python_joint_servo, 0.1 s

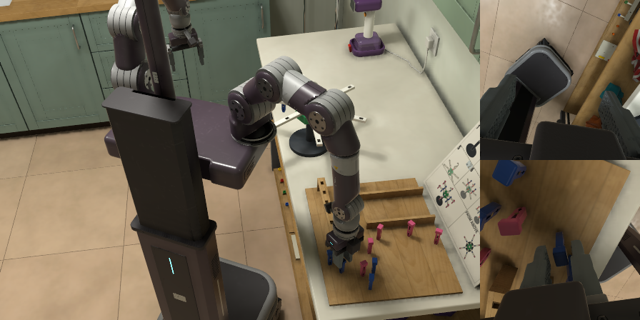R joints 113 42 41 89 -2 8 12, -75 -502 71, 0 0 -100, -83 55 0, 26. L joints 5 15 28 103 0 34 35, 411 218 274, 0 0 -100, 64 -77 0, 94. Torso joints 834. Base. Camera -1031 -707 1363, 65 34 -68, 40 -91 -7
right.servo_j([1.978, 0.738, 0.720, 1.546, -0.027, 0.138, 0.206])
right.gripper.move(0.026)
left.servo_j([0.089, 0.258, 0.495, 1.799, 0.003, 0.592, 0.606])
left.gripper.move(0.094)
torso.move(0.834)
base.move(0.000, 0.000, 0.000)

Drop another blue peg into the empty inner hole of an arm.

right.servo_j([1.980, 0.736, 0.722, 1.550, -0.005, 0.131, 0.182])
